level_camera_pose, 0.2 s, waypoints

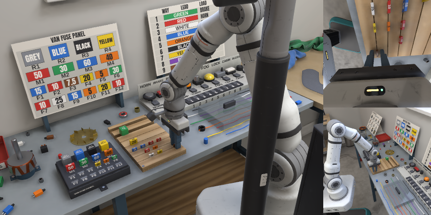R 15 691 920, 1 100 -1, -52 1 85, 18. Camera 725, -3 50 86, 100 5 0
R504673480501600499448501585018

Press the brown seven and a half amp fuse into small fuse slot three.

R504673480500600499448501585018
